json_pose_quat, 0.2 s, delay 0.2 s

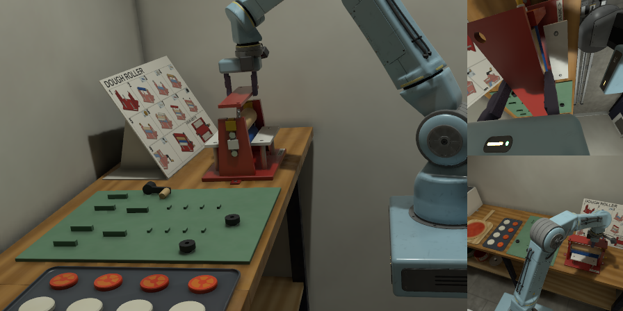R 512 -245 193, 0 0 -100, -100 -1 0, 55. Base. Camera 189 1203 469, 25 -93 -29, -97 -23 -11
{"arm": {"position": [0.512, -0.245, 0.193], "rotation": [0.002, 0.711, -0.703, 0.000], "gripper": 0.055}, "base": [0.000, 0.000, 0.000]}

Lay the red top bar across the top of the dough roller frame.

{"arm": {"position": [0.512, -0.246, 0.191], "rotation": [-0.001, 0.711, -0.703, -0.001], "gripper": 0.047}}
